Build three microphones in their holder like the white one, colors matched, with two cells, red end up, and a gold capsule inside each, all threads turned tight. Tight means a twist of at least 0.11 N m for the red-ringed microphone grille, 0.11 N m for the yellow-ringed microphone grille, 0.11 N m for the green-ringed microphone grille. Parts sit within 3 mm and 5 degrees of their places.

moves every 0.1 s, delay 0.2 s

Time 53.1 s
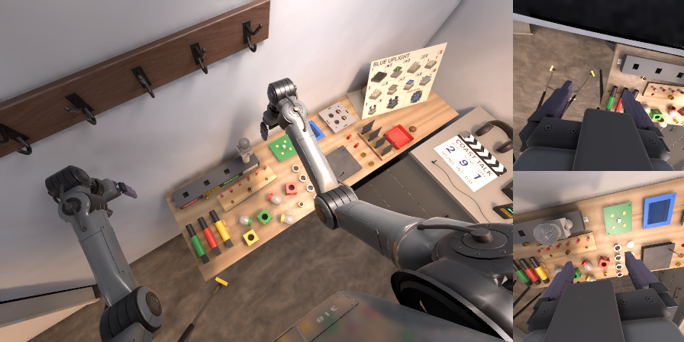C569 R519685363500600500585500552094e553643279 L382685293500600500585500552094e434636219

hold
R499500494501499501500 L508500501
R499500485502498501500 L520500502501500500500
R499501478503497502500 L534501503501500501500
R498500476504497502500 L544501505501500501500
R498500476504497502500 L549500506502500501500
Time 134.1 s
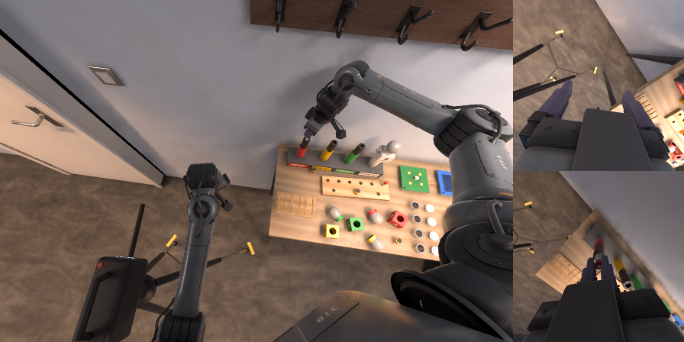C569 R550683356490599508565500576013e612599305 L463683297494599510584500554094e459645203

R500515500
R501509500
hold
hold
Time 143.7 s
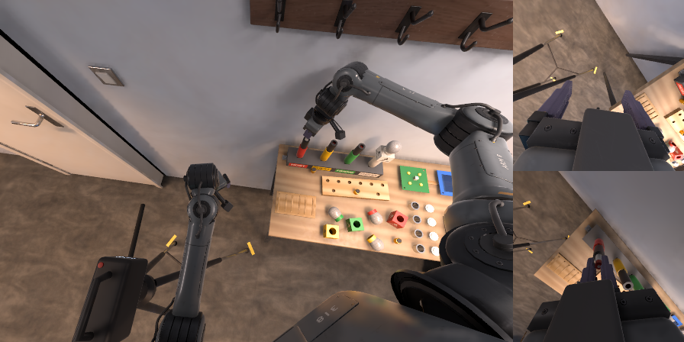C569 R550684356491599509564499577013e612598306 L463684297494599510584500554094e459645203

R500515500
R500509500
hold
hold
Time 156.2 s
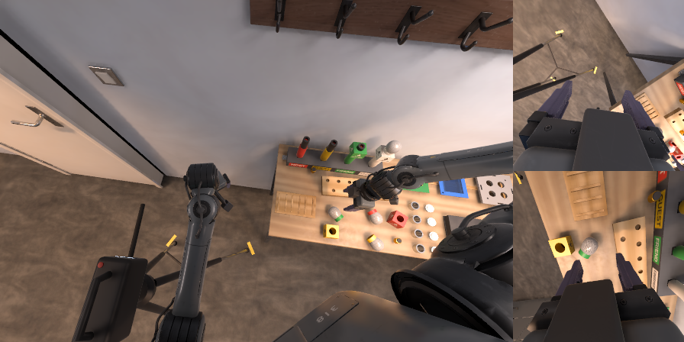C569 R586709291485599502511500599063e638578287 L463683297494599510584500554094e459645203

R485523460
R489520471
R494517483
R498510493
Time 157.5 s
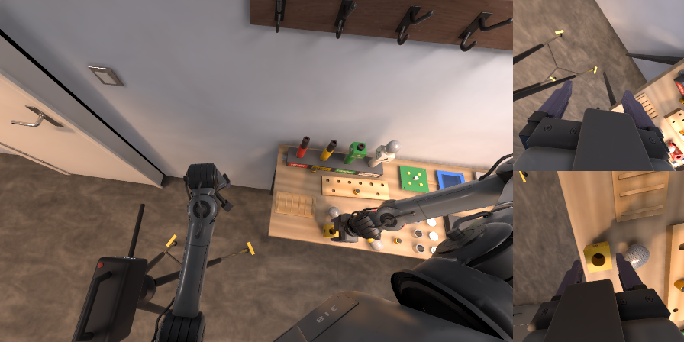C569 R579728270485599502512500599063e635599281 L462683297494599510584500554094e459645203

R500515500
R500509500
hold
hold
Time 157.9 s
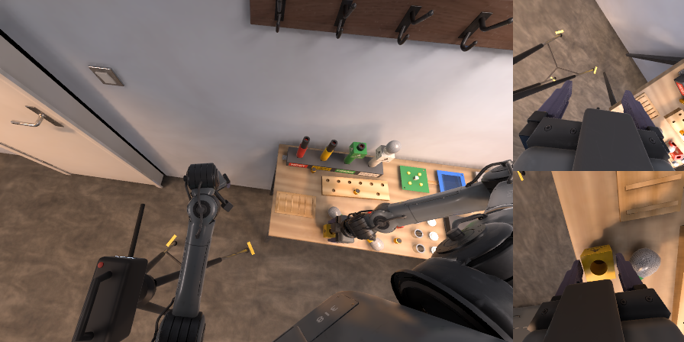C569 R579735270485599502512500599063e634604279 L462683297494599510584500554094e459645203

R500499500500500500485
hold
hold
hold
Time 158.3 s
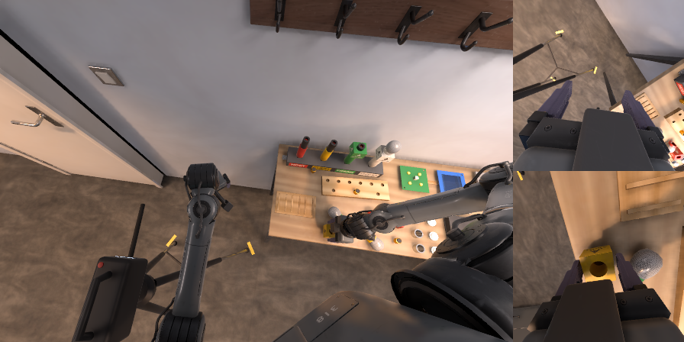C569 R579735270485599502512500599063e634604279 L463683297494599510584500554094e459645203

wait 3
R500500500500500500496
hold
hold
R500488500
R500475501
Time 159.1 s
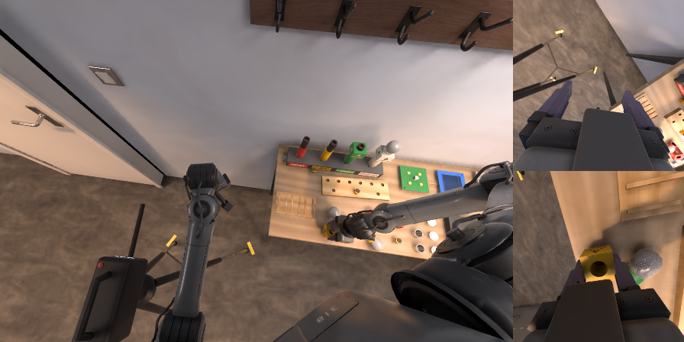C569 R579735270485599502512500599051e634604279 L463683297494599510584500554094e459645203

R501466507
R500463514
R498466527
R498471538
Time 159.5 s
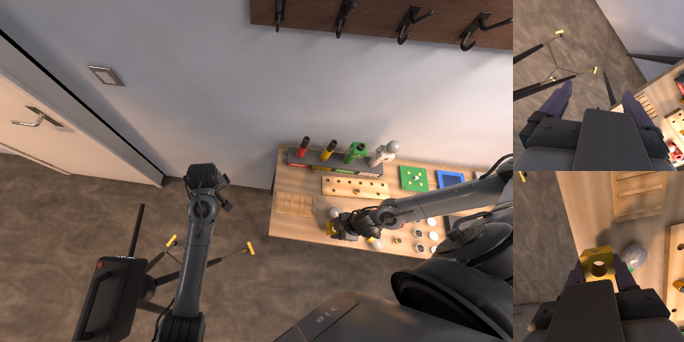C569 R579721273486599502512500599051e637592283 L463683297494599510584500554094e459645203

R498473543
R499474544
R498475544
R498475544
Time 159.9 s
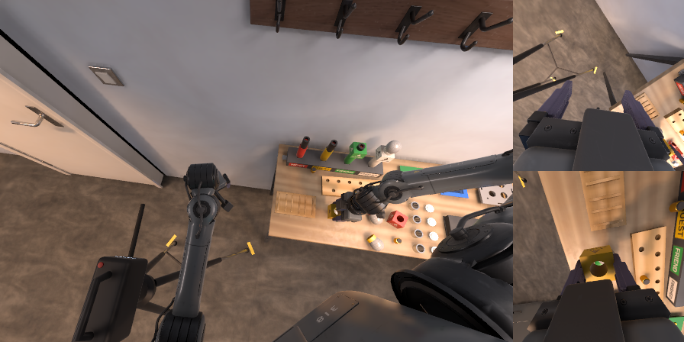C569 R578709291485599502512500599051e637581288 L463683297494599510584500554094e459645203

R498474544
R499474544500501500500
R499474544
R498474543
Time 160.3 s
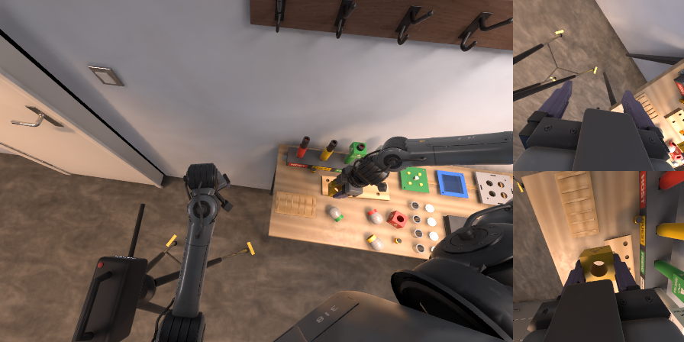C569 R577697311485599502513500599051e637575290 L463683297494599510584500554094e459645203

R498475544
R499475544
R500477545
R500481545
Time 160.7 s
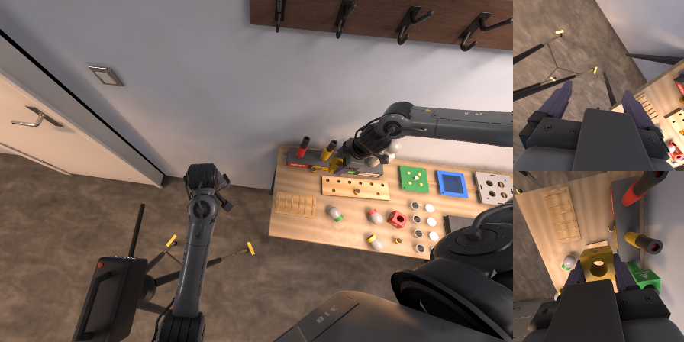C569 R576685330485599502513500599051e635575292 L462683297494599510584500554094e459645203

R502489542
R504497537
R503504523
R501507510
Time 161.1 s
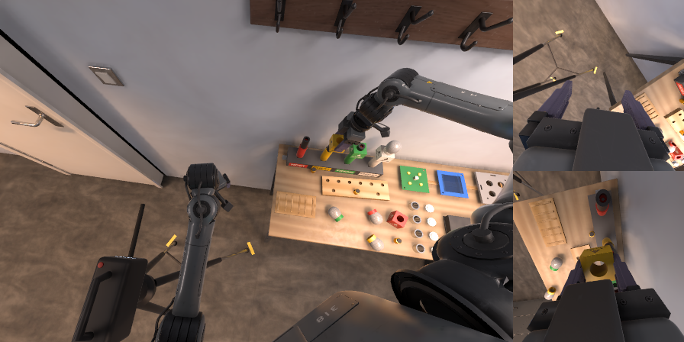C569 R577680349485599501513500599051e630583296 L463683297494599510584500554094e459645203

R501506503
R500503502
hold
hold
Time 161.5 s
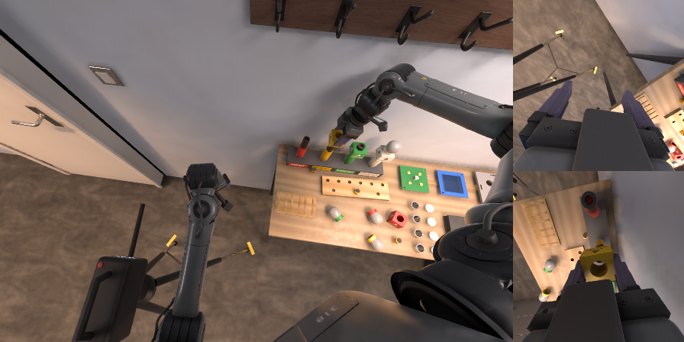C569 R577682352485599502513500599051e628586297 L463683297494599510584500554094e459645203

hold
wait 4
R501504500500499500500
R501508500500498501500
R500508500
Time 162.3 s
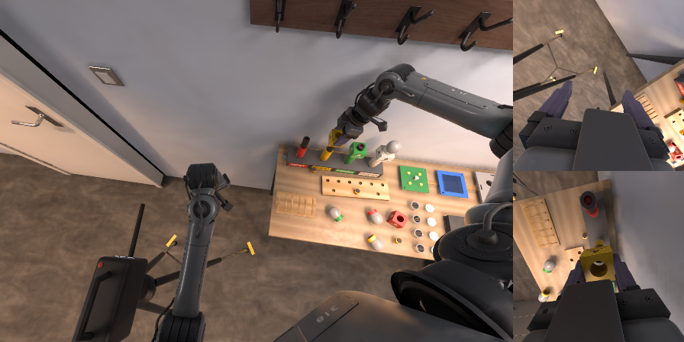C569 R577683352485599502512500599051e628586297 L463683297494599510584500554094e459645203

R500507500
hold
hold
R500500500
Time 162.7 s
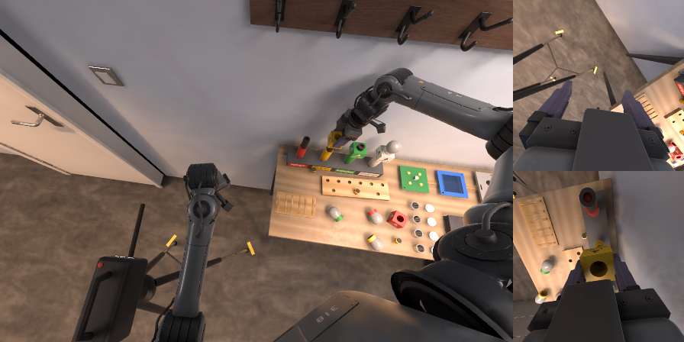C569 R577686352484599502511500599051e628587297 L463683297494599510584500554094e459645203

hold
R500502500
R500510500e497503502
R500520500e494508503
R499525500
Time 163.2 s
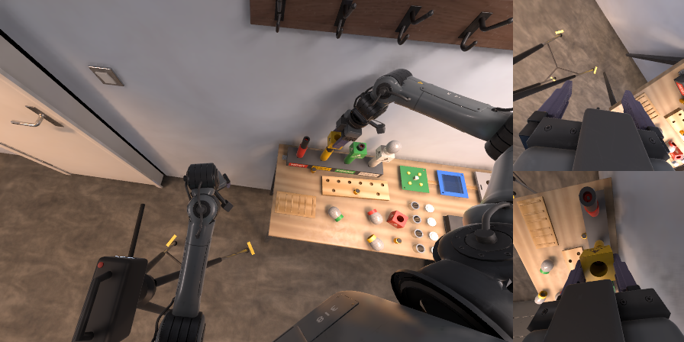C569 R577688352484599501511500599051e627588297 L463683297494599510584500554094e459645203

R500526500
R500520500
R500513500
R501506500
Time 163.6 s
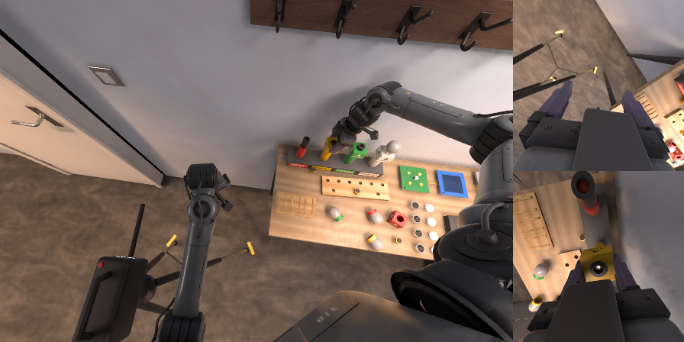C569 R577699352484599501511500599051e624594298 L462684297494599510584500554094e459645203

hold
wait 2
R500501500500500500512
hold
hold
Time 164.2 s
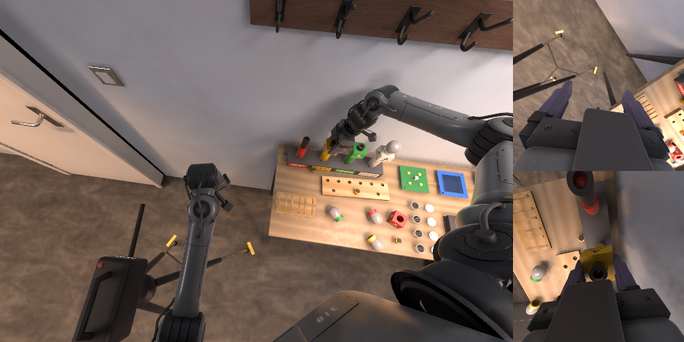C569 R577700352484599502511500599051e624595298 L463684297494599510584500554094e459645203

hold
hold
hold
R500493500
R500481500
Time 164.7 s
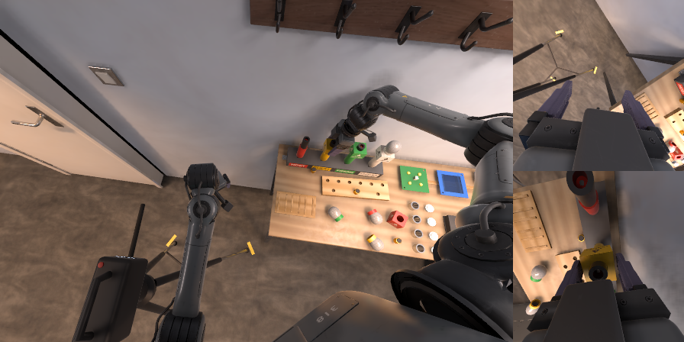C569 R577700352484599502511500599063e624595298 L463684297494599510584500554094e459645203

R503471498500500500511
R508466493500501500500
R517473483500503500500
R529486473500505500500
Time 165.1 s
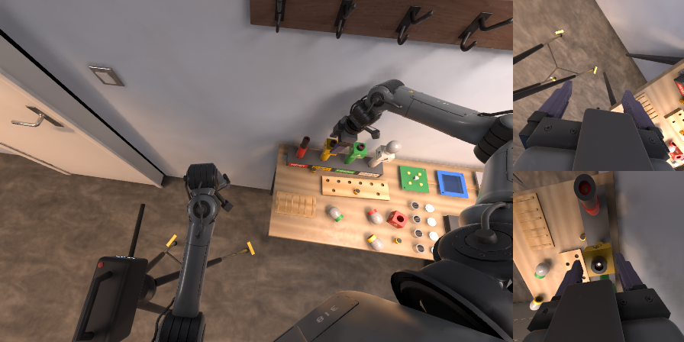C569 R578691351484599502511500599063e629587296 L462684297494599510584500554094e459645203

R535497467499506500500
R537502465499507500500
R536506465500507500500
R536510466500507500500
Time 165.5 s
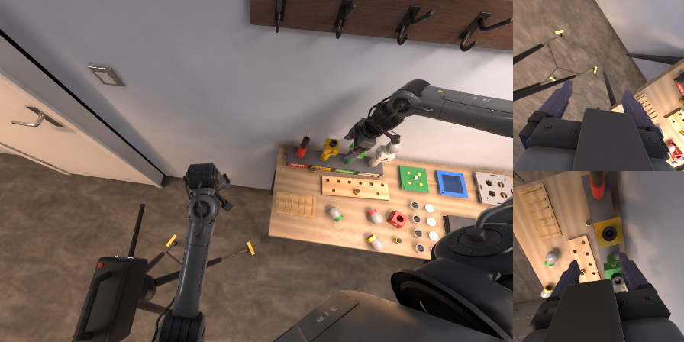C569 R591686339485599503519500598074e637568290 L463684297494599510584500554094e459645203

R536515467500507501500
R535519467500507501500
R534521468500507500500
R533522469500507500500
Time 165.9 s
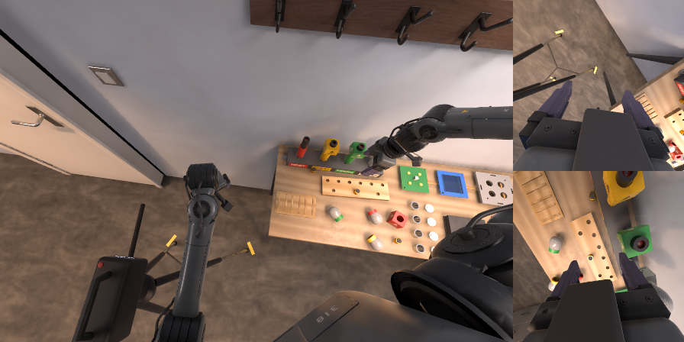C569 R608691324485599504530500595074e639557287 L463684297494599510584500554094e459645203

R533523469500506500500
R533523469500506499500
R533523469500507499500
R534523469500507500500
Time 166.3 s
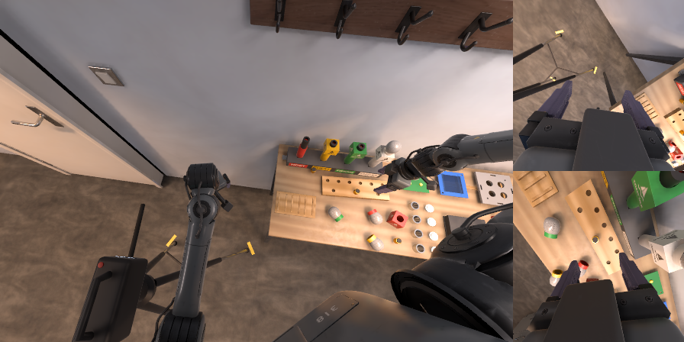C569 R623701310486599506540500592074e639560287 L463684297494599510584500554094e459645203

R534522468500507500500
R533522468501507500500
R532523469501506500500
R532522470500506500500
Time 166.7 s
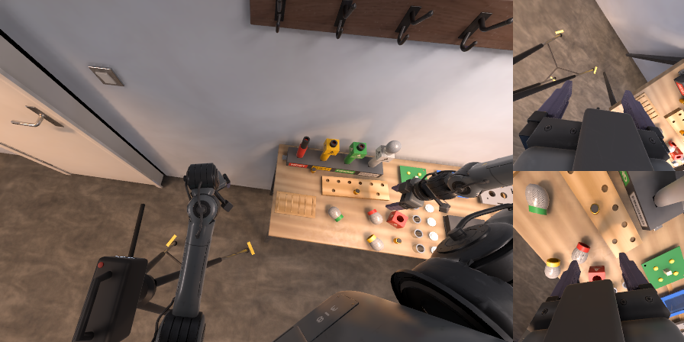C569 R638711296487599507550500587074e640568286 L463684297494599510584500554094e459645203

R526520476500506500500
R516518484
R507513492500502499500
R502506498
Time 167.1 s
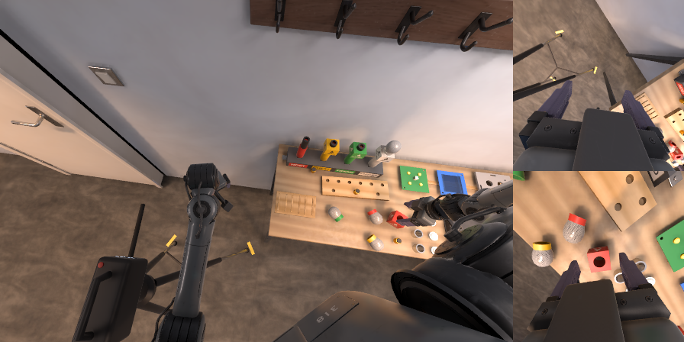C569 R650721285487599509557500582074e641579282 L463684297494599510584500554094e459645203

hold
hold
hold
R500508501
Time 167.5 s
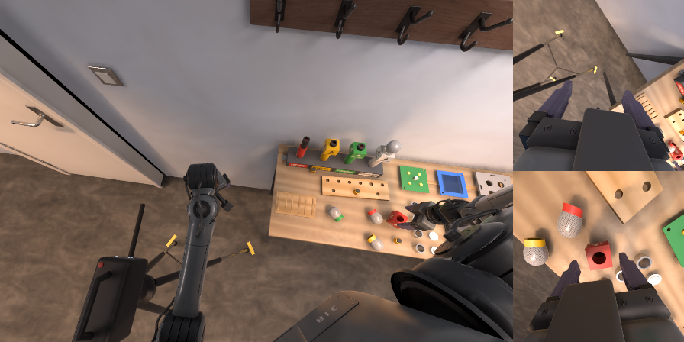C569 R652723283488599509558500582074e641581282 L463684297494599510584500554094e459645203

R501516501500499500500
R500519500
R500519500
R500518500
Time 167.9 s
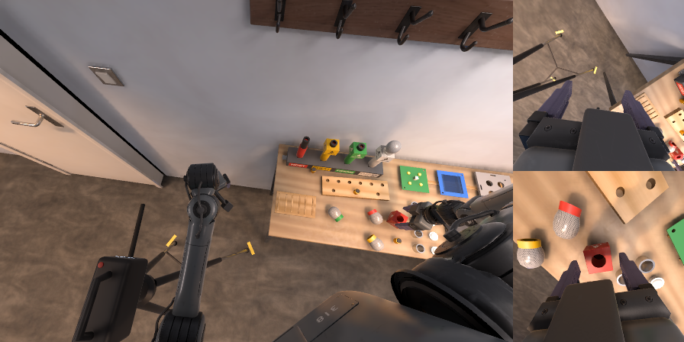C569 R652729284488599509557500582074e640587280 L462684297494599510584500554094e459645203

R500515500
R501509500
hold
hold
